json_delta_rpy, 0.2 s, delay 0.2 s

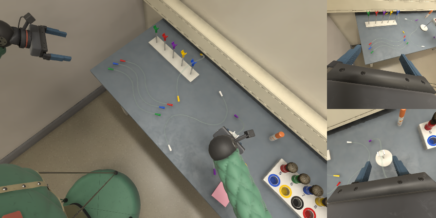R 751 -233 182, 57 -4 -82, -7 -100 0, 61. L 483 470 315, 71 -32 -63, -42 -91 -1, 110. Camera 423 -176 1006, 23 25 -94, 74 -67 0

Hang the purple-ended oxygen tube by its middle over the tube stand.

{"right": {"position": {"x": -24.3, "y": 1.8, "z": 24.1}, "grip": 0.82}}
